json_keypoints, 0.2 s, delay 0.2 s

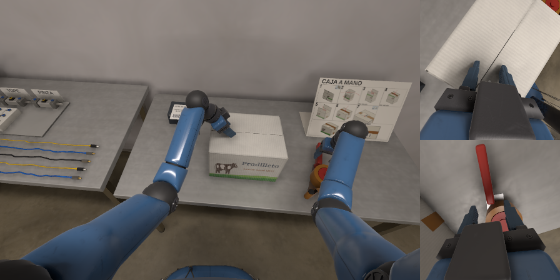R 582 -505 91, 17 -6 -98, -36 -93 0, 60. L 643 -79 210, 19 -54 -82, -94 -33 0, 46. Base. Head 0 52. Camera 104 0 816, 62 0 -78, 0 -100 0
{"right": {"points": [562.0, -497.3, 209.3, 596.7, -467.4, 91.4, 568.2, -542.2, 91.2]}, "left": {"points": [619.4, -13.4, 308.4, 611.3, -89.7, 210.3, 673.9, -67.6, 210.4]}, "base": [0.0, 0.0, 0.000], "head": [0.001, 0.900]}

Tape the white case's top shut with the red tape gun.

{"right": {"points": [568.1, -499.5, 185.4, 602.6, -469.4, 67.5, 574.1, -544.3, 67.3]}, "left": {"points": [620.2, -14.1, 302.9, 612.2, -90.1, 204.5, 674.7, -67.9, 204.7]}, "base": [0.1, 0.0, 0.001]}
